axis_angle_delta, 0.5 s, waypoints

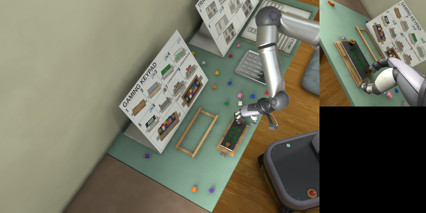R 435 -59 54, 0 0 -100, 86 -50 0, 40, tips 12 13 104, 20 66 105, 5 66 105, -8 34 55. Base. Camera 816 547 1312, -4 -53 -85, -97 24 -10

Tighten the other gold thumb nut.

position: -0.1 -2.8 0.0; rotation: 0.00 0.00 1.00 66.6; gripper: 4.0; thumb: 0.0 0.0 0.0; index: 0.0 0.0 0.0; middle: 0.0 -0.1 0.0; ring: 0.0 0.0 0.0
base: 0.0 0.0 0.0
